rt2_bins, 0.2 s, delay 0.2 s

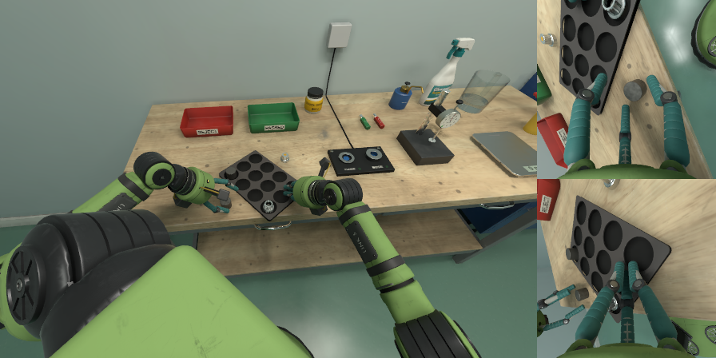R 471 265 920, 18 70 -69, 77 -54 -35, 8. L 324 383 938, 53 -19 -83, -68 -67 -28, 64. Camera 109 48 1467, 50 41 -76, 63 -78 0

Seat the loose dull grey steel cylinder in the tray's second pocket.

0 128 128 128 128 128 128 244 128 128 128 128 129 128 94
